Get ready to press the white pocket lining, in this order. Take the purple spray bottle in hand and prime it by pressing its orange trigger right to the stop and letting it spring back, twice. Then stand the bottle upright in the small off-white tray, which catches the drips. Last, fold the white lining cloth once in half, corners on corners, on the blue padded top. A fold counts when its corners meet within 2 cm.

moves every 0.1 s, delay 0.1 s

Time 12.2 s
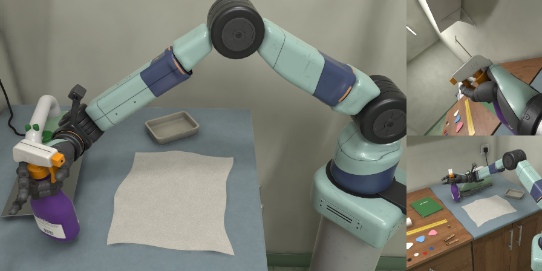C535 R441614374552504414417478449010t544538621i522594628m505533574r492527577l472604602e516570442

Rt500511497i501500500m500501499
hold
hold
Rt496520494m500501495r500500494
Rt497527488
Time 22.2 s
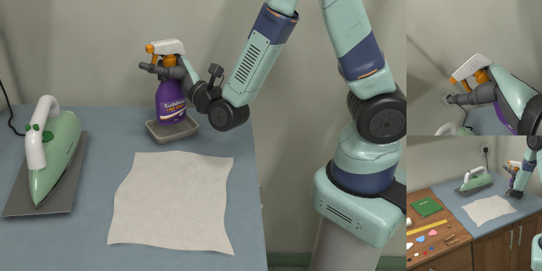C535 R467610481401493509511472595048t555502621i523597627m506534570r492527574l471604602e549537449

hold
R500499500499501498500
hold
hold
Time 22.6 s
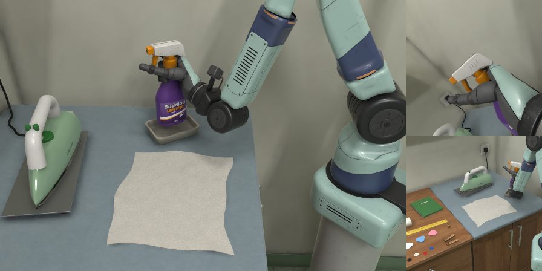C535 R467610481401493510512472595048t555502621i523597627m506534570r492527574l471604602e549537449

hold
R500501500
R500503500
R500505500e495503496
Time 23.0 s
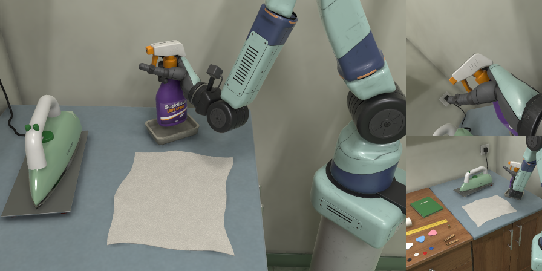C535 R467610481401493511512473596048t555502621i523597627m506534570r492527574l471604602e549537449

R500506499
R499507499500500498500
R500507500
R500507500
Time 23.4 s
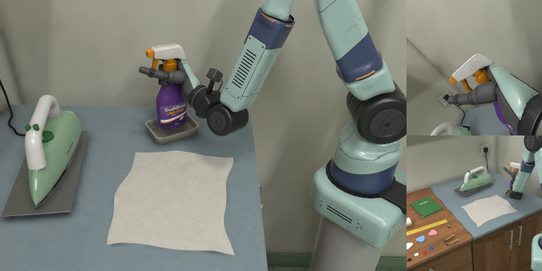C535 R467613481401494511512473596048t555502621i523597627m506534570r492527574l471604602e547538448

R500507500
R500507500
R500507500
R500507500
